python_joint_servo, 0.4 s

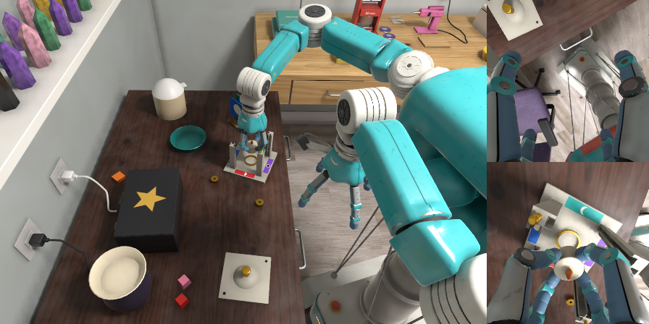R joints 58 85 -59 112 -90 81 97, 415 -400 86, 0 0 -100, -55 83 0, 27, tips 0 -19 123, 21 0 123, 0 22 123, -21 0 123. L joints 104 17 -62 92 -80 100 8, 350 -60 244, 0 0 -100, 0 -100 0, 126, tips 0 73 123, 73 0 123, 0 -73 123, -73 0 123. Torso joints 356. Camera 650 272 775, -20 -65 -73, -96 29 1
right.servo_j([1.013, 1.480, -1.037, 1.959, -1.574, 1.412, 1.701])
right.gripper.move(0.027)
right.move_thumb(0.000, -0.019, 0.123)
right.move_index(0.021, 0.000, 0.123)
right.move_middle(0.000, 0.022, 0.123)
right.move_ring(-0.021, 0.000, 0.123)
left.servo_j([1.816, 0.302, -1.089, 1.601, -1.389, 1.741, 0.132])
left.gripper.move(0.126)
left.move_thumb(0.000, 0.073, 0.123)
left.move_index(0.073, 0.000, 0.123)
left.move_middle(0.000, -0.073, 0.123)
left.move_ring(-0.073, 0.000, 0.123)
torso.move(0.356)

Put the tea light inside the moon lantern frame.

right.servo_j([0.958, 1.441, -1.067, 1.939, -1.642, 1.351, 1.711])
right.gripper.move(0.013)
right.move_thumb(0.000, -0.002, 0.114)
right.move_index(-0.001, 0.000, 0.111)
right.move_middle(0.000, -0.002, 0.111)
right.move_ring(0.001, 0.000, 0.111)
